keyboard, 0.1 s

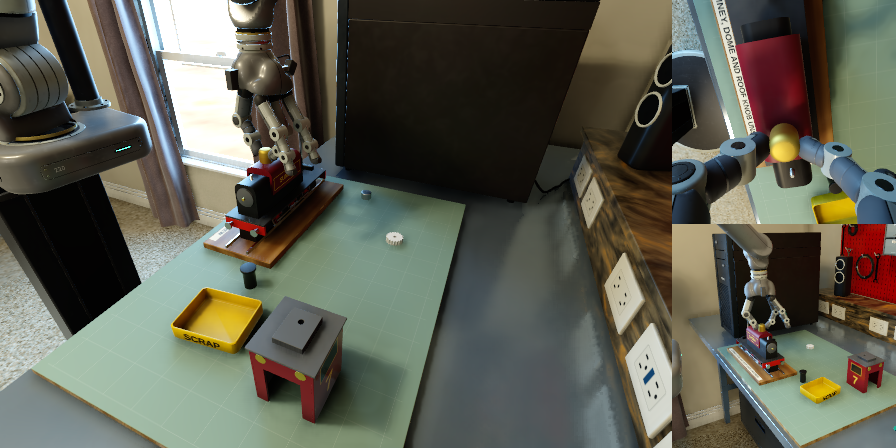R -136 263 664, 0 100 -1, 81 -1 -59, 21, tips 0 -23 175, 30 103 173, 0 21 177, -30 96 176. Base. Camera 456, 1 55 83, 100 -2 0

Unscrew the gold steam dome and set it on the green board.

> q11 x15
